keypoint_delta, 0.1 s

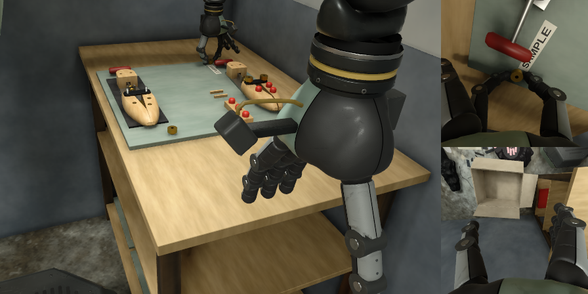R 96 247 258, 0 100 0, -41 0 91, 126, tips 0 -75 145, 23 74 147, 0 74 147, -23 74 147. L -4 436 1259, 0 100 3, -72 3 -70, 22, tips 0 25 146, 23 -102 130, 0 -14 147, -23 -101 131. Base. Camera 467, 3 53 85, 100 -6 0

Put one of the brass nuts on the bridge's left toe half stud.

R500500501 L501503501513499514488500489t500493499i500498499m500506500r500498498 B500500500
